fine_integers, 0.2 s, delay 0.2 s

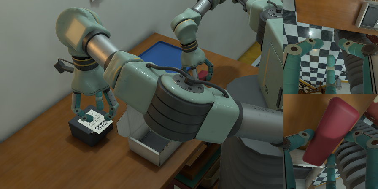R 242 -367 114, -24 10 -97, -74 62 25, 59, tips 0 -43 147, 30 19 146, -30 19 146. L 549 62 382, 0 0 -100, 0 -100 0, 33, tips 0 25 147, 21 -12 147, -21 -12 147. Base. Camera 394 689 963, 5 -76 -65, -100 0 -9
24173,-36687,11388,12672,-26723,-2939,5945,0,-4254,14676,2979,1865,14573,-3019,1864,14580,54936,6181,38165,-31393,-6,26,3342,0,2495,14657,2123,-1241,14690,-2122,-1242,14690,0,0,0

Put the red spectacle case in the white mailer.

28011,-25802,11351,12676,-27071,-2457,4430,0,-3131,14470,3092,1197,14498,-3058,1129,14498,54984,6216,38137,-31410,-3,22,3334,0,2580,14647,2112,-1257,14660,-2111,-1257,14661,-4,7,-3
